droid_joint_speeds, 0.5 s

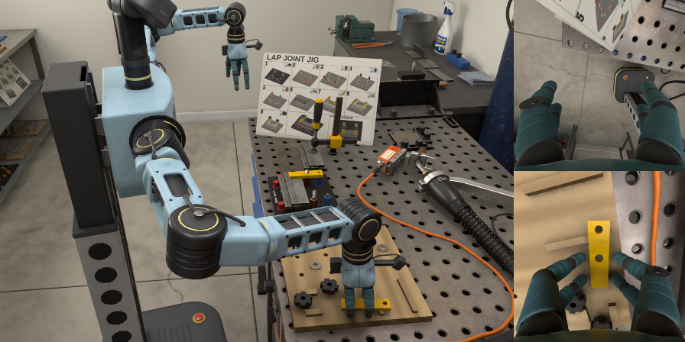R joints 109 90 -118 102 -94 75 -56, 423 -482 35, 11 -2 -99, -37 -93 -2, 36, tips 19 -26 131, 19 26 130, -19 26 131, -19 -27 131. L joints 3 106 9 109 -71 96 -69, 387 417 208, 0 0 -100, 0 -100 0, 112, tips 19 66 131, 19 -66 131, -19 -66 131, -19 66 131. Torso joints 671. Base. Camera 47 -1071 777, 22 82 -53, 96 -27 -1

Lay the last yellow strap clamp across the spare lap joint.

[0.00, 0.00, 0.00, 0.00, 0.00, 0.00, 0.00, 0.95, 0.000, 0.040, -0.013, 0.000, -0.057, -0.020, 0.000, -0.056, -0.021, 0.000, 0.057, -0.021, 0.00, 0.00, 0.00, 0.00, 0.00, 0.00, 0.00, 0.00, 0.000, 0.000, 0.000, 0.000, 0.000, 0.000, 0.000, 0.000, 0.000, 0.000, 0.000, 0.000, 0.000, 0.000, 0.000, 0.000]
